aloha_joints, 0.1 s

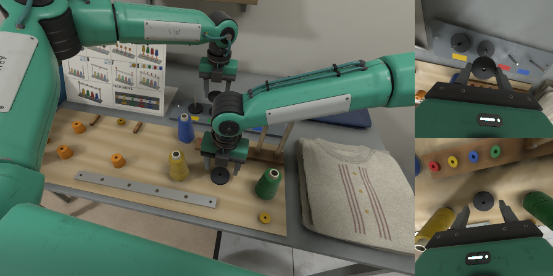R joints 103 9 -109 112 96 -69 98, 424 67 55, 0 1 -100, 3 -100 -1, 70. L joints 105 26 -109 83 -76 80 -120, 663 141 119, -1 1 -100, 11 -99 -1, 57. Torso joints 548. Base. Head 15 50. Camera 131 38 536, 62 15 -77, 25 -97 1
[1.828, 0.449, -1.911, 1.453, -1.321, 1.396, -2.091, 0.52, 1.795, 0.160, -1.900, 1.957, 1.669, -1.200, 1.713, 0.64, 0.548, 0.000, 0.000, 0.000, 0.257, 0.868]

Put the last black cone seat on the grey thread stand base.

[1.802, 0.343, -1.884, 1.349, -1.310, 1.409, -2.117, 0.43, 1.794, 0.159, -1.900, 1.957, 1.669, -1.200, 1.713, 0.64, 0.548, 0.000, 0.000, 0.000, 0.255, 0.866]
